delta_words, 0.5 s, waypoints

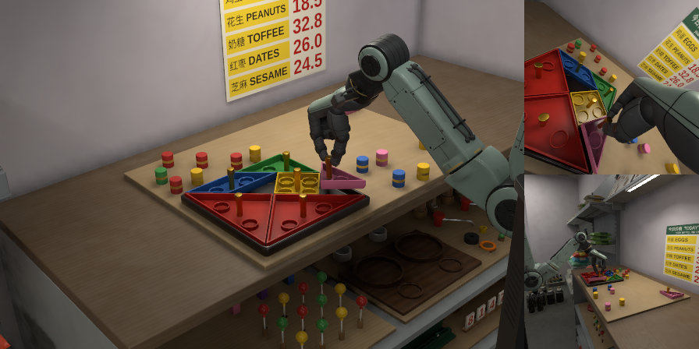R 110 625 1271, 1 100 0, -59 0 81, 2, tips 20 40 148, 22 70 150, 8 54 78, -13 51 69. Base. Camera 726, -2 46 89, 100 4 0

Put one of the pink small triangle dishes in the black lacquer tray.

R left 1 down 8 away 1 tipaway 1 tipleft 1 close 2t501507498i501494498m500499500r500500501 B500500500
